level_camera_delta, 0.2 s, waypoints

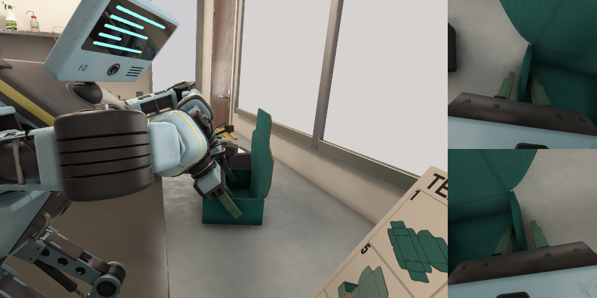R 43 305 597, 62 79 1, 2 0 -100, 34. L 42 304 828, 61 79 2, 3 0 -100, 34. Base. Camera 351, 1 25 97, 100 -5 0

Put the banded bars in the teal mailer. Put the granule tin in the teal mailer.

R489475502500501499540 L485476500500500499528 B499500500
